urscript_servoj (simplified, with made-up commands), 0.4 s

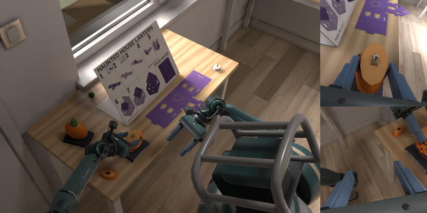R joints 35 39 -30 116 -87 77 -39, 403 -67 147, -1 82 -57, 100 1 -1, 70. L joints 83 40 -99 89 -57 28 -48, 557 41 95, 27 -77 -57, -95 -32 -1, 50. Torso joints 309. Base. Camera -96 352 1139, 53 -37 -76, -56 -83 1
right: servoj([0.6039, 0.6781, -0.5224, 2.0171, -1.5103, 1.3447, -0.6804])
right: rq_move(93)
left: servoj([1.4439, 0.6923, -1.7311, 1.5462, -1.0018, 0.4934, -0.8345])
left: rq_move(138)
set_torso([0.309])
set_base([0.000, 0.000, 0.0000])

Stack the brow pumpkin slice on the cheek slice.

right: servoj([0.6039, 0.6775, -0.5228, 2.0156, -1.5104, 1.3447, -0.6817])
left: servoj([1.4338, 0.6902, -1.7288, 1.5410, -1.0023, 0.4912, -0.8423])
left: rq_move(149)
set_base([0.000, 0.000, -0.0001])
